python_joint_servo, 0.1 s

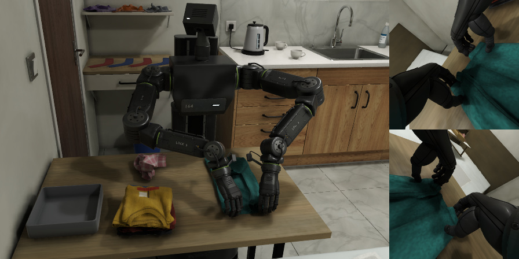R joints 73 20 -87 83 47 -59 50, 595 10 775, 0 0 -100, 92 39 0, 29, tips 12 19 104, 17 60 105, 3 61 105, -10 59 102, -24 60 91. L joints 96 35 -121 93 60 -35 57, 593 117 774, 0 0 -100, -92 39 0, 28, tips 13 -20 104, 17 -60 105, 3 -61 105, -11 -59 102, -23 -60 92. Torso joints 610. Base. Camera 1481 -286 1489, -89 16 -42, 17 99 2
right.servo_j([1.271, 0.347, -1.515, 1.457, 0.814, -1.029, 0.868])
right.gripper.move(0.029)
right.move_thumb(0.012, 0.019, 0.104)
right.move_index(0.017, 0.060, 0.105)
right.move_middle(0.003, 0.061, 0.105)
right.move_ring(-0.010, 0.059, 0.102)
right.move_little(-0.024, 0.060, 0.091)
left.servo_j([1.681, 0.603, -2.111, 1.620, 1.039, -0.612, 0.990])
left.gripper.move(0.028)
left.move_thumb(0.013, -0.020, 0.104)
left.move_index(0.017, -0.060, 0.105)
left.move_middle(0.003, -0.061, 0.105)
left.move_ring(-0.011, -0.059, 0.102)
left.move_little(-0.023, -0.060, 0.092)
torso.move(0.610)
base.move(0.000, 0.000, 0.000)

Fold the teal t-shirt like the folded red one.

right.servo_j([1.276, 0.343, -1.516, 1.450, 0.843, -1.048, 0.851])
right.gripper.move(0.000)
right.move_thumb(0.015, 0.043, 0.097)
right.move_index(0.017, 0.048, 0.102)
right.move_middle(0.003, 0.054, 0.103)
right.move_ring(-0.010, 0.056, 0.102)
right.move_little(-0.023, 0.057, 0.091)
left.servo_j([1.703, 0.591, -2.136, 1.611, 1.106, -0.612, 0.955])
left.gripper.move(0.000)
left.move_thumb(0.015, -0.044, 0.096)
left.move_index(0.017, -0.047, 0.102)
left.move_middle(0.003, -0.054, 0.103)
left.move_ring(-0.011, -0.056, 0.102)
left.move_little(-0.023, -0.058, 0.092)
